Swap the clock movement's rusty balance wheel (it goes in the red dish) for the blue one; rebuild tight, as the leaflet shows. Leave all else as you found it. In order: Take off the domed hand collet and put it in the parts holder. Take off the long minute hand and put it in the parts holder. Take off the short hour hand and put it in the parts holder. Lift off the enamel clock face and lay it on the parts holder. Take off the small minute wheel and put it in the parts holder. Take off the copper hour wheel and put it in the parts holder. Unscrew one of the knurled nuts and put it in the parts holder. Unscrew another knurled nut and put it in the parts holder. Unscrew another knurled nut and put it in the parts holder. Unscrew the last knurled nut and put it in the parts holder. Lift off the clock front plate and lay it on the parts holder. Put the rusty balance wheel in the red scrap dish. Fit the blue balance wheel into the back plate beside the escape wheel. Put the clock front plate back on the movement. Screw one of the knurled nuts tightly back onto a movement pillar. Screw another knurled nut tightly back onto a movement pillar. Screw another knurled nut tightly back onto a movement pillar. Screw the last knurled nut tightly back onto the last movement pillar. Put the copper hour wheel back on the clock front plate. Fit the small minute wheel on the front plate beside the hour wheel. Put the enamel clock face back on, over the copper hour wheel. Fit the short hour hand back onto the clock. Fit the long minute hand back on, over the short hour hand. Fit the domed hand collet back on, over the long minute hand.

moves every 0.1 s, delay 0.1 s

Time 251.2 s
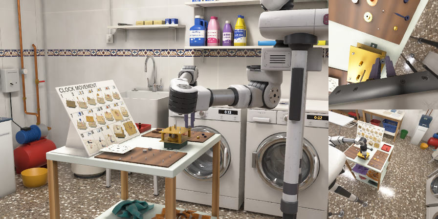C509 R529584647500600500599500514018e517542560

R500501500500453500500
R500500500500440500500
R500499500500438500500
R500499500500438500500
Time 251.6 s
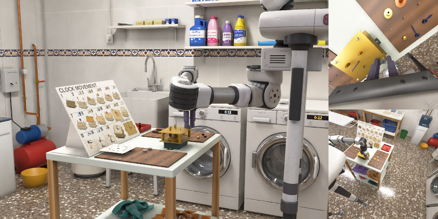C509 R529585647501600500563500577021e518537559

R499500500500438500500
R500500500500439500500
R500500500500439500500e503487498
R500500500500438500500
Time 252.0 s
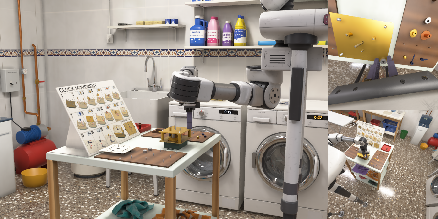C509 R529585647501600500482500598021e519531558

R500500501500438500500
R500500500500438500500
R500500500500439500500
R500500500500439500500
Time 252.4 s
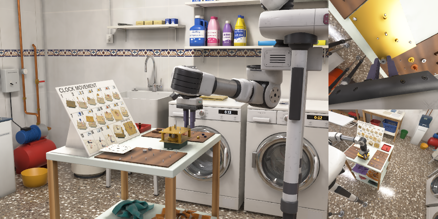C509 R529585647501600501408501540021e521524557

R500499500500438500500
R499499500500438501500
R499500500500438501500e505483500
R500500500501439500500
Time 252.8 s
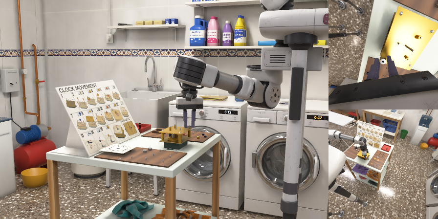C509 R529585647500600501406500465021e523516558

R500500500501439500500e503492500
R500500500500438500500e500497501
R500500500500438500500e499499502
R500500500500438500500e498504501
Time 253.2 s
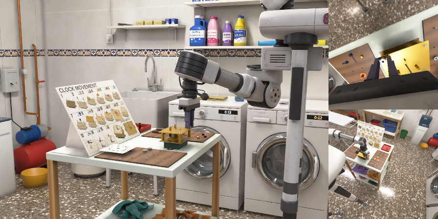C509 R529585647499600501467501406021e524514558

R500500500500443500479
R500500500500463500500
R499500500500485500500
R500500500500497500500
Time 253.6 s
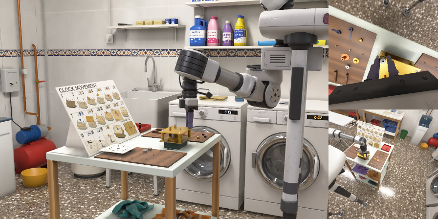C509 R529585647499600500521501402015e524512558

hold
hold
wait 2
R500500500500518500500
R500500500500536500500
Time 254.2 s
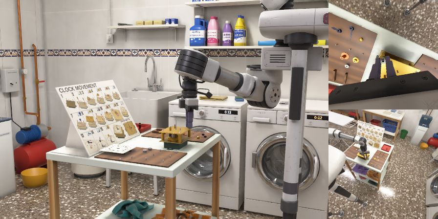C509 R529585647499600500520501402014e524513558

R500500500500545500500e495518498
R500500500500546500500
R501500500500546500500
R501500499500545500500
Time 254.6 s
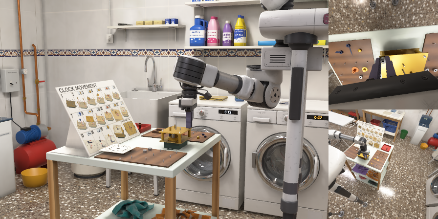C509 R529585648499600501458501409014e522520557

R501500499500545500500
R501500499500546500500
R501500499500546499500
R501500499499545499500e496516499
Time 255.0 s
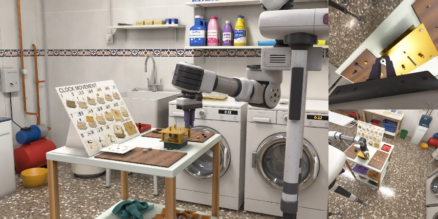C509 R529585648499600502412500453014e521525557

R501500499499545500500
R500500499500546500500
R500500499500546500500
R500500499500545500500
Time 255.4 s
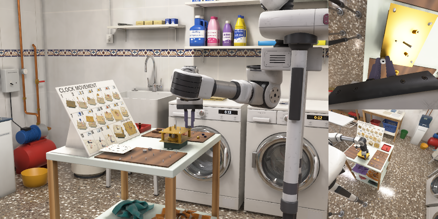C509 R529585648500600502401500515014e520531557

R500501499500545500500
R500501499499546500500
R500501499499546500500
R500501499500545500500
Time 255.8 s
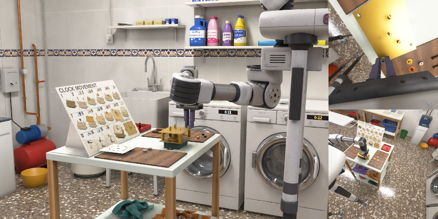C509 R529585648501600501430500572014e519535558

R500501499500545499500e498513502
R500501499500546500500
R500501499500546500500e499505503
R500501499500546500500e501492500
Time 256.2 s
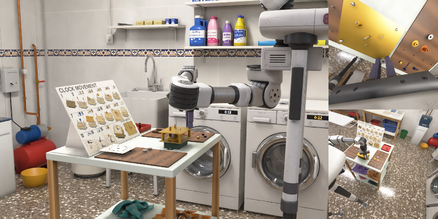C509 R529585648501600501487499599014e518539559

R500501499499546500500
R500500500500498500500e500501499
hold
hold
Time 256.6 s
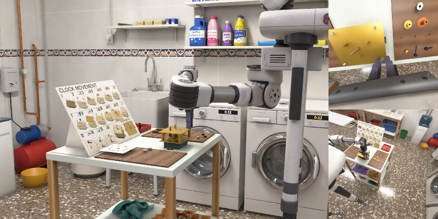C509 R529585647501600501512499599015e518538558

hold
hold
R500500500500515500500
R500500500500530501500
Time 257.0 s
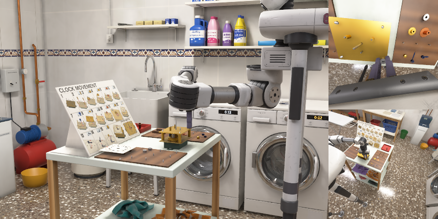C509 R529585647501600501516499599014e518539559

R500500500500538501500e500496501
R500500500500537501500e501488500
R500500500500524500500
R500500500500510500500
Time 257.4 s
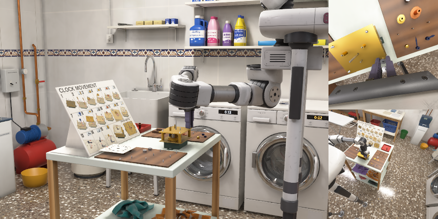C509 R529585647500600500559500581015e518536558

hold
hold
R500500500500500500510
hold
hold
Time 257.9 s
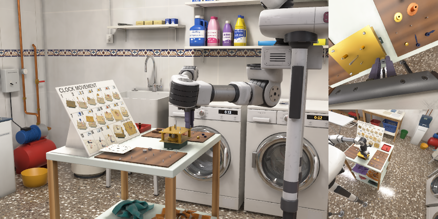C509 R529585647500600500560500580017e518536558

hold
hold
hold
R500496500500491500500
R500491500500480500500
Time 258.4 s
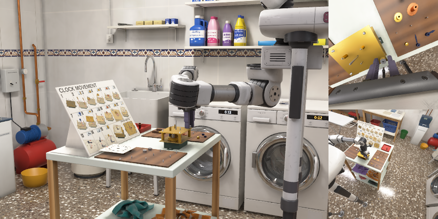C509 R529584647500600500557500582025e518536558

R500487500500467500500
R499486502500457500500e503478500
R497491507500451500500
R493496516500449500500
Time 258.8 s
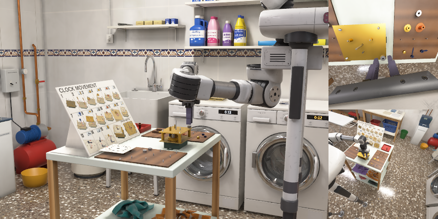C509 R529579648500600500504500600025e519528559

R488500529500449500500
R484502542500449500500
R481507549500449500500
R480514551500449500500
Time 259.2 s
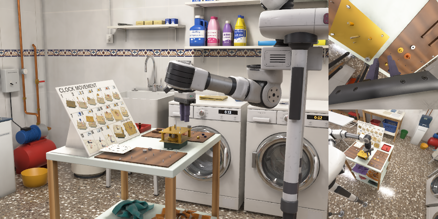C509 R522581666501600500430501572025e513521574

R481526550501449501500
R482535548501450501500
R485534538501450501500
R489525526500451501500
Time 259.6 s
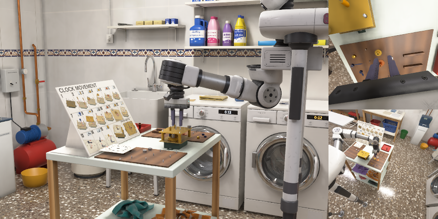C509 R515592682501600500401501517025e509522593

R495514513501460501500
R498508505501472501500
R499504501501485500500
hold
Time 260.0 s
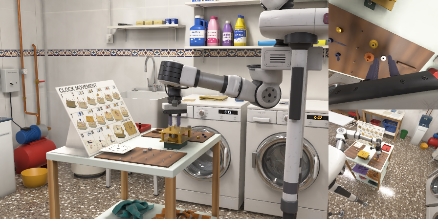C509 R514597686500600500403501474025e508522597

hold
hold
hold
R500506500
R500511500
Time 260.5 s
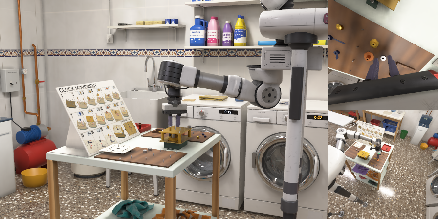C509 R514598686501600501404501474025e508523597

R500512500
R500509500
hold
hold
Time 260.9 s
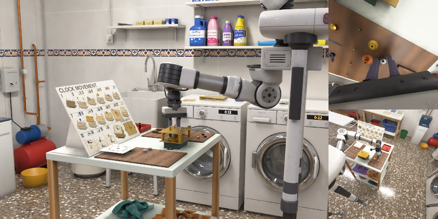C509 R514601686501600501404501474025e508525597

hold
R500500500500500500475
hold
hold
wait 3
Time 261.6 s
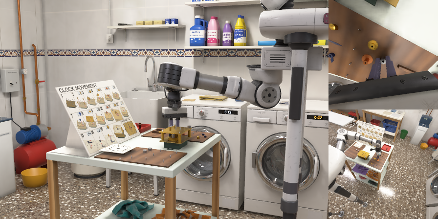C509 R514601686501600501404501474015e508525597

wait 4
R500498500500491500500
R500495500500480500500
R500489499500466500500
R500483497500456500500
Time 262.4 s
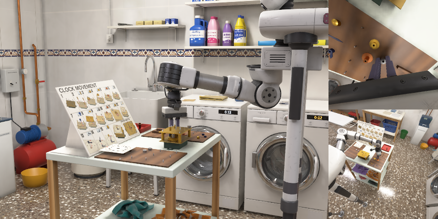C509 R514600686501600501410501456015e508522597

R499475490500451500500
R497469481500450500500
R496466469500450500500e509486467
R496468461499450500500e509495459
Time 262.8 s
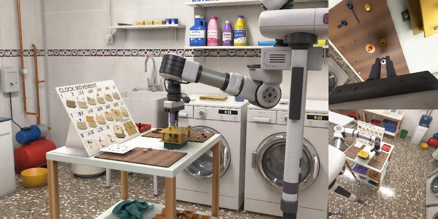C509 R513589681500600501458501409015e512514589

R495478457499449499500e508506455
R495487456499449499500e513498456
R495495460500450500500e515496461
R496498466500450500500e512503467
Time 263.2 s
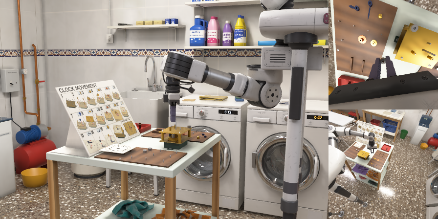C509 R511581663500600501529500404015e517513571

R497500476500450500500e509503477
R498502484499451500500e508494487
R499503492499460500500
R500503497500472500500
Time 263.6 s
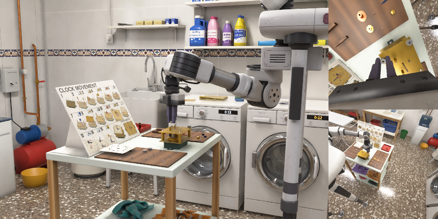C509 R510581654500600500583500445015e520512565

R500502500500486500500
R500500500500495500500
R500500500
hold
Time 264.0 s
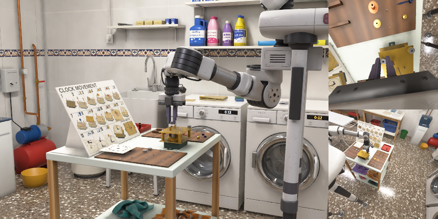C509 R510581654500600500592500461015e521511565

hold
hold
R500502500
R500504500
R500505500500499500500
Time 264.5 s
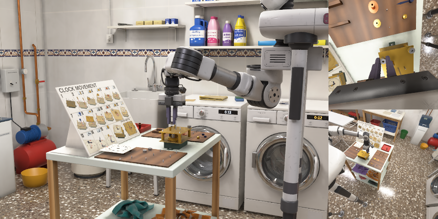C509 R510582654500600500592500461015e521511565

R500506500
R500505500
hold
hold
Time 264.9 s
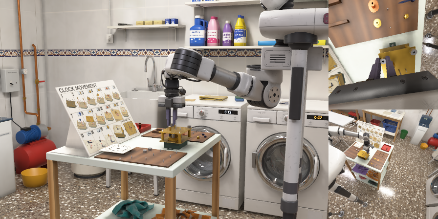C509 R510584654500600500592500462015e520512565

R500501500500524500500
R500501500500548500500
R500501500500560500500
R500501500499561500500e494520498
